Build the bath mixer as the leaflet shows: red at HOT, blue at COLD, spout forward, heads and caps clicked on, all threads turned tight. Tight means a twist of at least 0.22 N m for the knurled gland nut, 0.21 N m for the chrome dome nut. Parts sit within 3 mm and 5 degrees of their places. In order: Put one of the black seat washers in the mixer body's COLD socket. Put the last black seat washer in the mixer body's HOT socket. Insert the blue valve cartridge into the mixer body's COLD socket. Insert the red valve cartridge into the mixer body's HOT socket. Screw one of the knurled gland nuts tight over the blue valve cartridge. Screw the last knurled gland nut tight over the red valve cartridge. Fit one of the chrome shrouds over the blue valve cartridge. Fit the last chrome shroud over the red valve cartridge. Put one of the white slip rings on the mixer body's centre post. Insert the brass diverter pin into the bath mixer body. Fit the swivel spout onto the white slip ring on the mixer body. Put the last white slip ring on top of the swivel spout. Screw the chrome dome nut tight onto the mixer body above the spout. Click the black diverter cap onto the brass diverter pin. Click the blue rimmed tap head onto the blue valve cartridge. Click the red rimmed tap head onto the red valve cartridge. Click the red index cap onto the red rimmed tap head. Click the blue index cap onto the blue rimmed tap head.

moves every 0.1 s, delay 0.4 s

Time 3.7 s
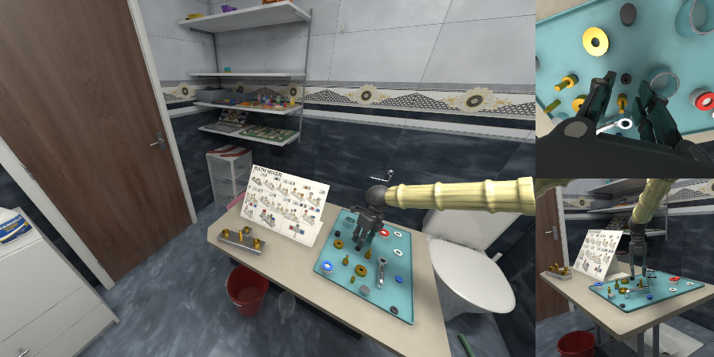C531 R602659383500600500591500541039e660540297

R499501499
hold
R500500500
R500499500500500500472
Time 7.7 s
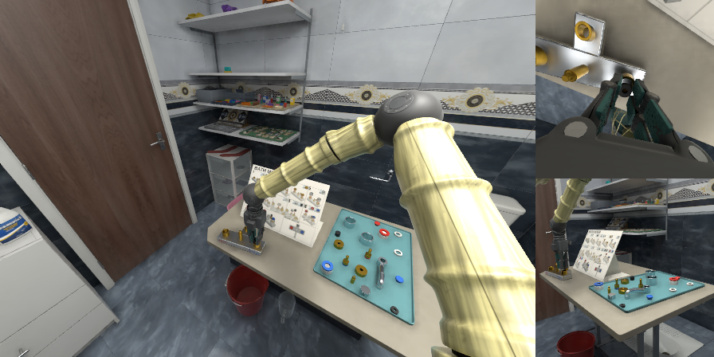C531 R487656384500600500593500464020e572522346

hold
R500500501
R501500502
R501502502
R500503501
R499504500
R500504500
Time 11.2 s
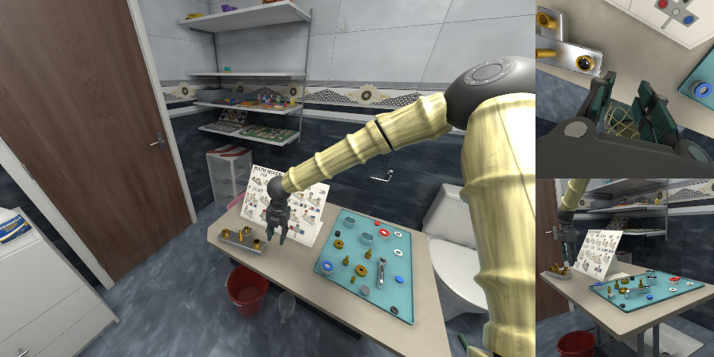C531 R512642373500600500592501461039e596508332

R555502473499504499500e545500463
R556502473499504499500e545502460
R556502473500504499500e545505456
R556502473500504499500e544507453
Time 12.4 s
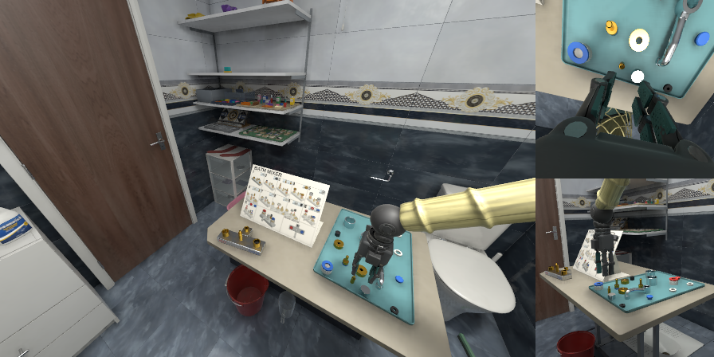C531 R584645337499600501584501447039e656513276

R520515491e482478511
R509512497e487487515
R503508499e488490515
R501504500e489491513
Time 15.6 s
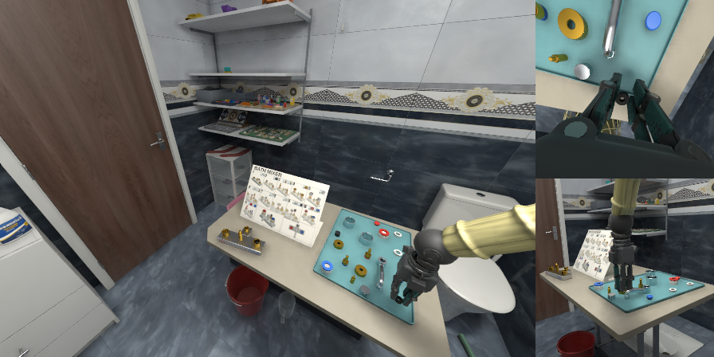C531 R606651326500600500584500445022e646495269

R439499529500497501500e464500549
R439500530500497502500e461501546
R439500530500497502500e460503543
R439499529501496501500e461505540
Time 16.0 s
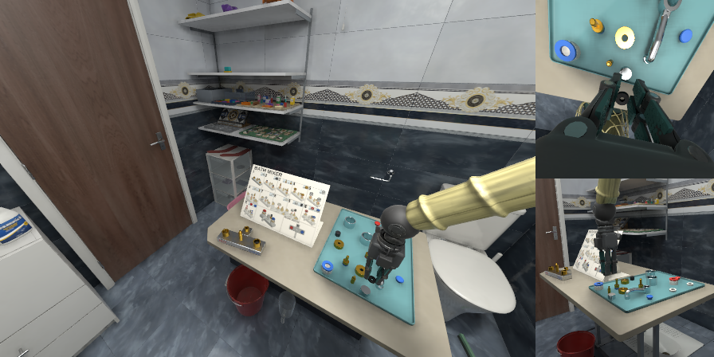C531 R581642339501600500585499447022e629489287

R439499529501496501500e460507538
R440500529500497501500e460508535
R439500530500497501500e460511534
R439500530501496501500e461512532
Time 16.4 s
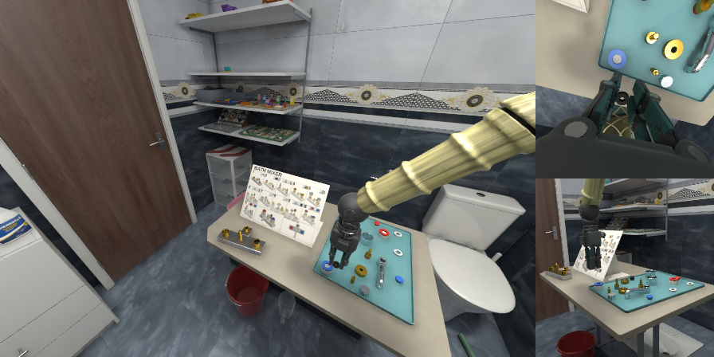C531 R555641351501600499587499451022e611490306

R439500529501496501500e460513530
R439500529500497501500e460515528
R439500529500497501500e460516527
R440500529501497501500e460517525
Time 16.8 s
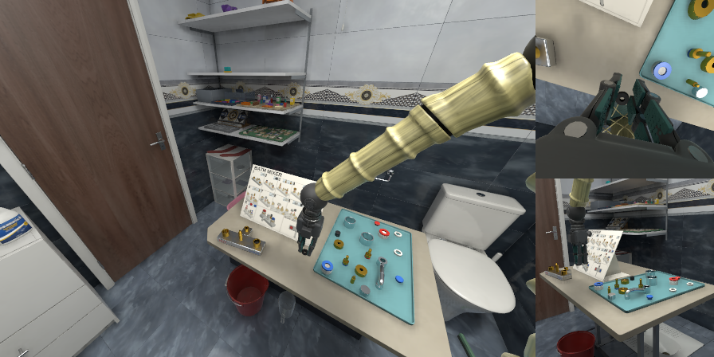C531 R533641362501600499589499454022e597492317

R440500529501497501500e459519523
R440500529500497501500e459520521
R440499529500497501500e458521519
R439500529501498501500e457523518
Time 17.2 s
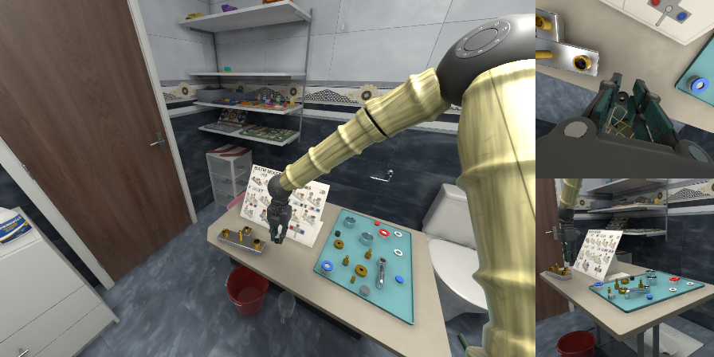C531 R508641375501600499591499459022e579499330

R440502529501498501500e456526517
R441506529e454529516
R444513527e454532515
R458526520e462533514
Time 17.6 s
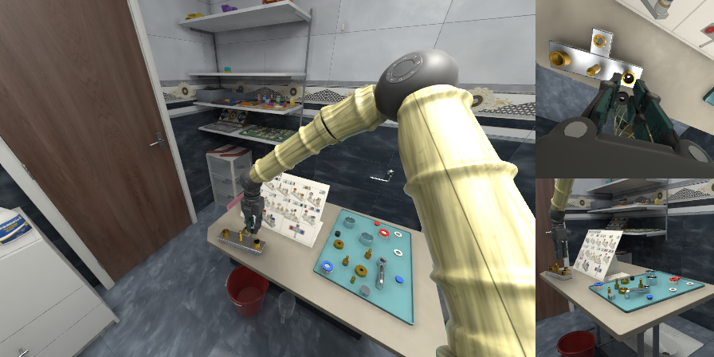C531 R479640389501600499593499464022e556510341

R475535512e475531512
R490530505e487522508
R498520502e494512504
R500512499e498507503
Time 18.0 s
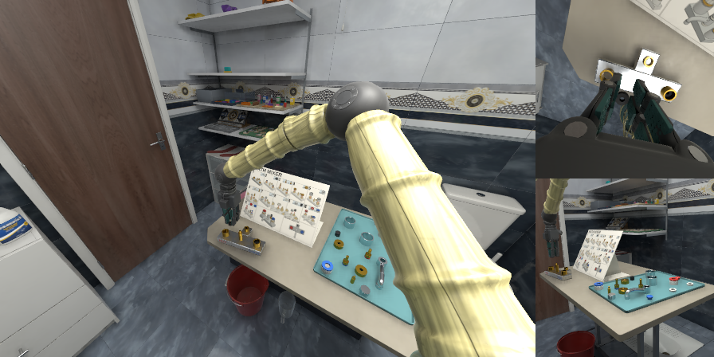C531 R455644401500600499594499465022e538523347

R500507499
hold
hold
hold
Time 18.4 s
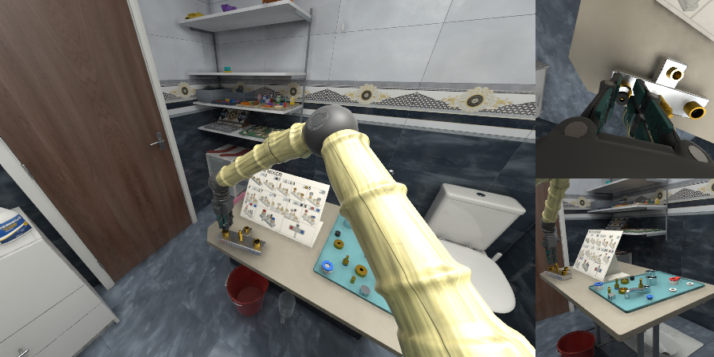C531 R450655403500600500594500465022e534529349

hold
hold
hold
hold
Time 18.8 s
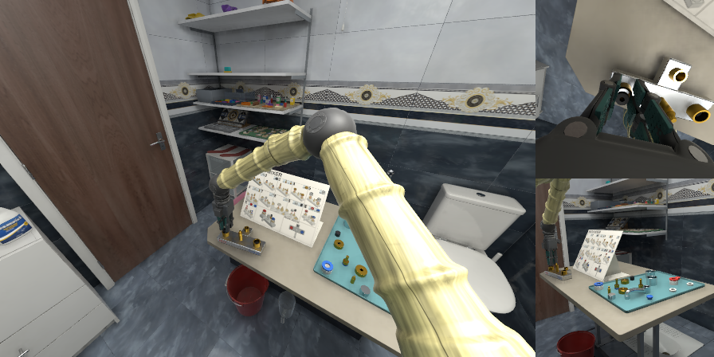C531 R451657403500600500594500465022e534530350

R500501500
R500503500
R501504500
R501504500
R500503500
R500503500
R500503500
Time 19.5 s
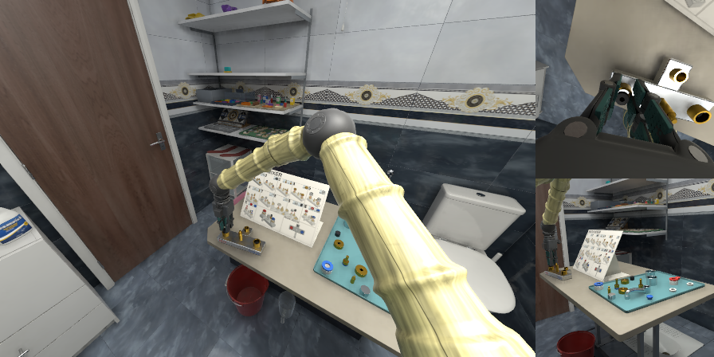C531 R451657403500600500594500465022e534531350

hold
hold
R500501500500500500518
hold
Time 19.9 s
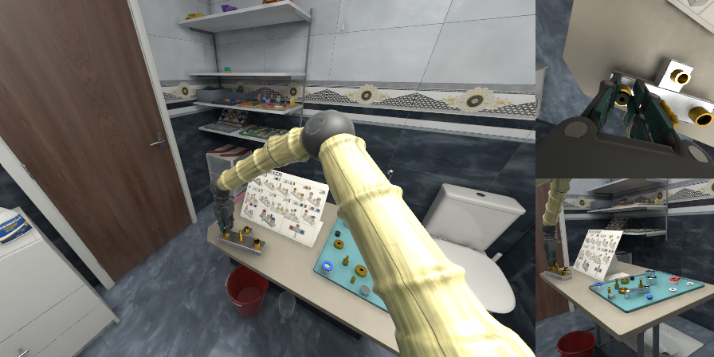C531 R451659403500600500594500465022e533532350

hold
hold
R500492499
R500478499
R508467497e513478492
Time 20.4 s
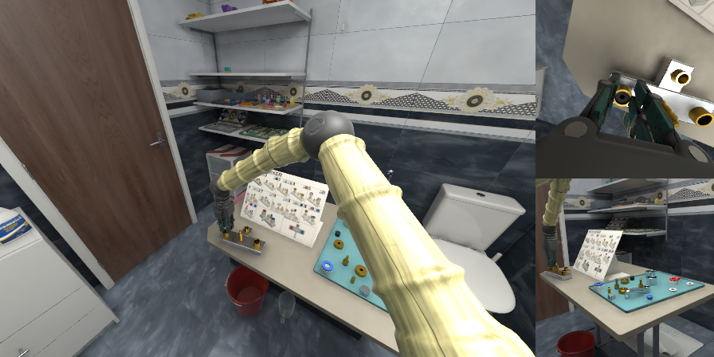C531 R451659403500600500594500465035e533532350

R522462493e526471490
R538467489e537468488
R551479485500501500500e544471488
R557492483e546476488
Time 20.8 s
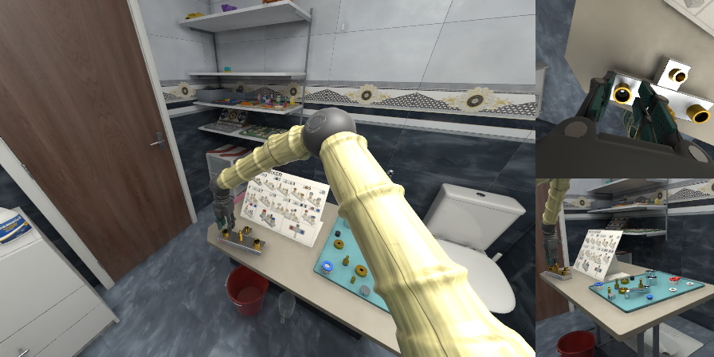C531 R451655403500600500594500465040e534529349

R559498483499501499500e545480488
R559500483499502499500e544483488
R559502482e544485486
R560503482500501500500e544486485
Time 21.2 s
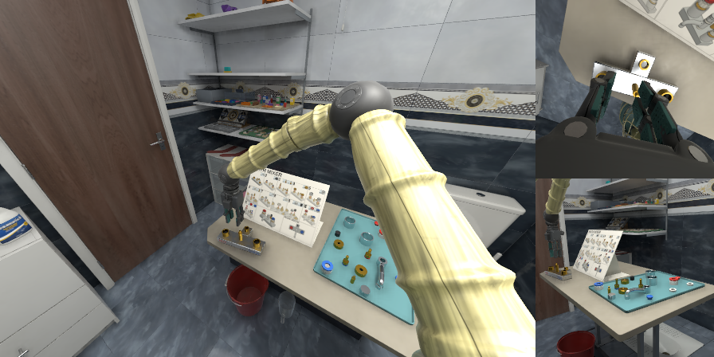C531 R466642399500600501593501464040e549516344

R559502482500502500500e544488484
R558502483e542490483
R558503483499502499500e542492481
R559502482499502499500e542493479
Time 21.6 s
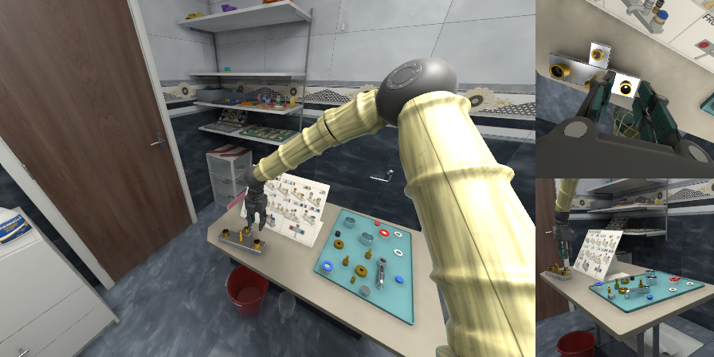C531 R491642391500600500593500462040e568508339

R559502483e542493478
R559502483500502499500e542495477
R559502483e542497475
R559503483e542498473
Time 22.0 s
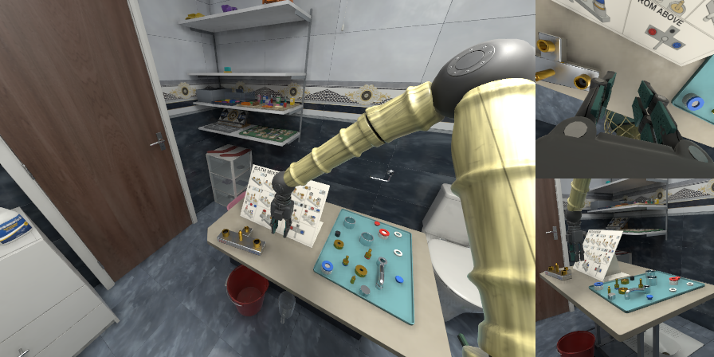C531 R517643383499600500592501460040e588503331

R559504482499502499500e541500472
R558506483e540503472
R558508484e539505472
R552512485e533507477
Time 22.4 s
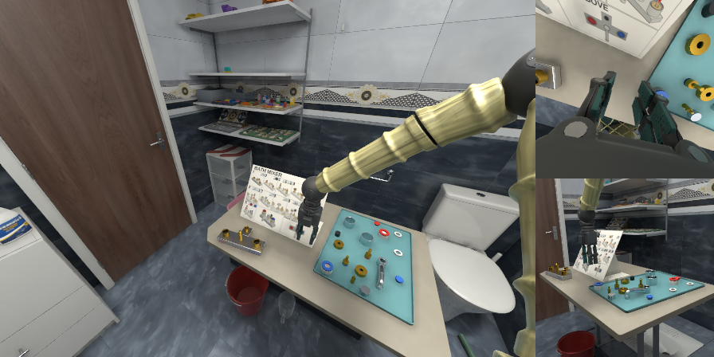C531 R542644376499600501591501458040e607501320

R542517488e524508485
R528518492500500499500e514508494
R514514496e504506501
R505510499e499503505
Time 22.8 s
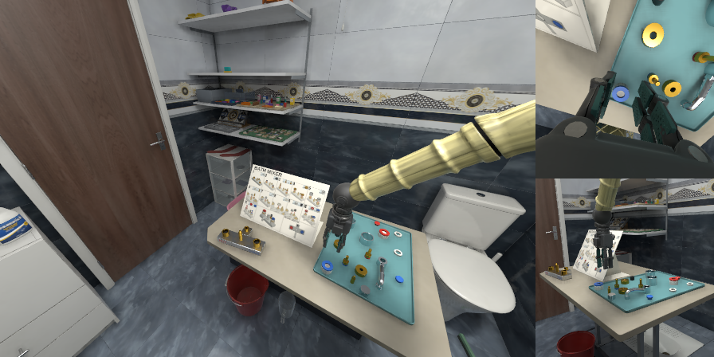C531 R568647368499600500590501457040e626502308

R500506500e497502505
R499503500
hold
hold
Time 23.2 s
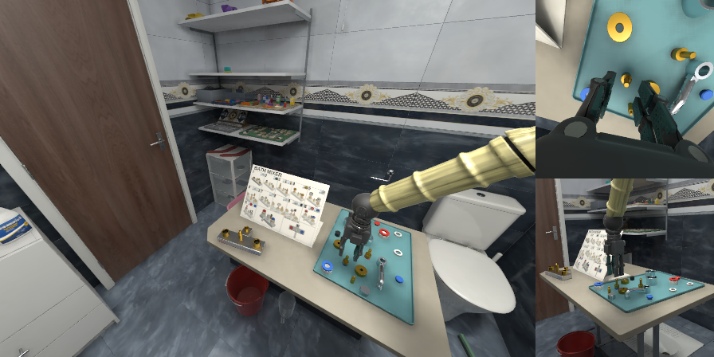C531 R581654364499600500590501457040e633506304

hold
hold
hold
hold
R499499500
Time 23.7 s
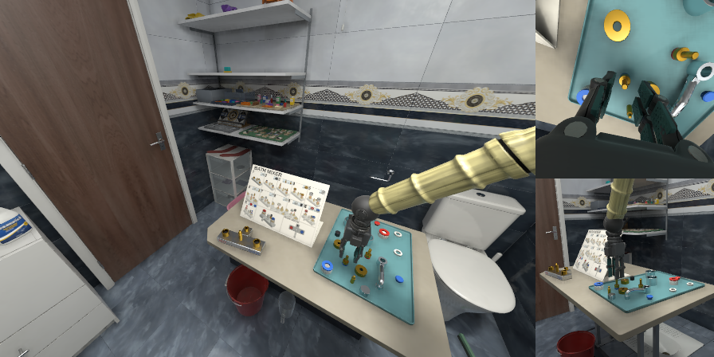C531 R581655364500600500590500456040e633506305

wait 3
R500509500
R500519501
R499522501e495511516
R499519501e497510513
R500514500e497507509
R500509499e497504506
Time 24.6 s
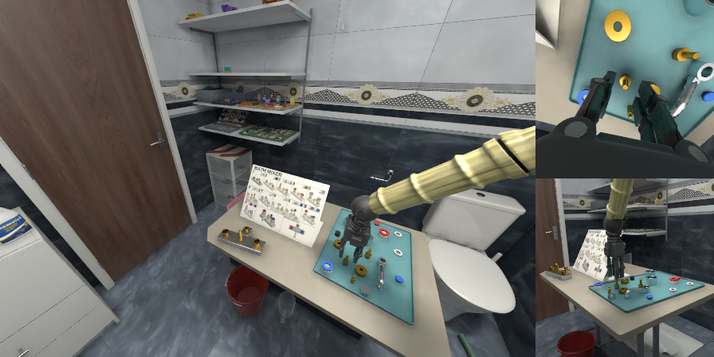C531 R581657364500600500590500456040e632507306

Re499501502
R499500500
hold
R500500500
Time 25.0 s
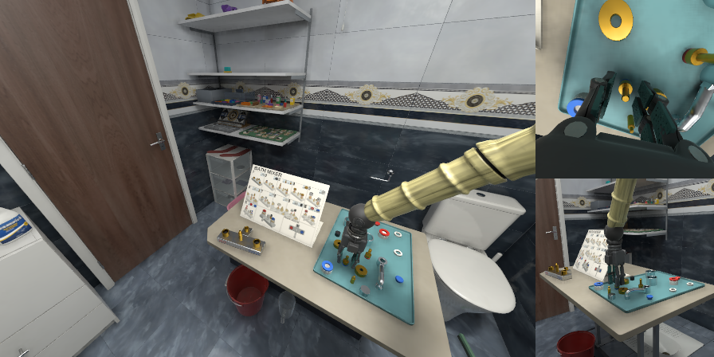C531 R581665364500600500590500456040e630511312

hold
hold
R500499500500500500471
hold
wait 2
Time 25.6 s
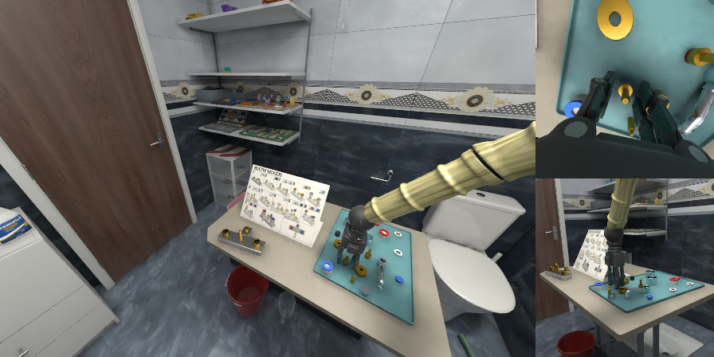C531 R581666364500600500590500456040e630511313

hold
hold
R500493500
R500479500
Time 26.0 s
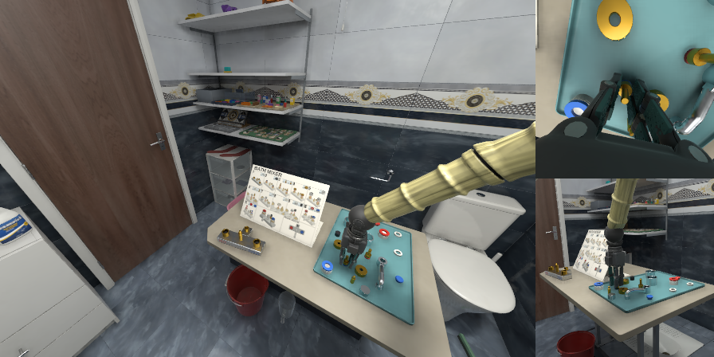C531 R581666364500600500590500456021e630511312

R497463500e508484477
R493449501e509480470
R480449503e498479479
R462461507500499500500e482481498
R447475512e468485517
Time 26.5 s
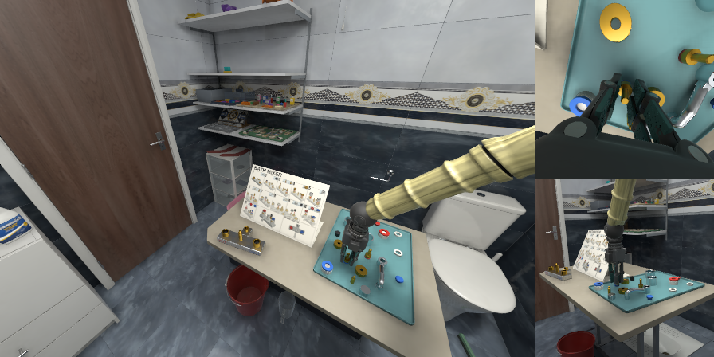C531 R581658364500600500590500456021e632507307

R441485514499498500500e462491526
R440492513e460495529
R440496512500498501500e459498529
R439497513e458499528
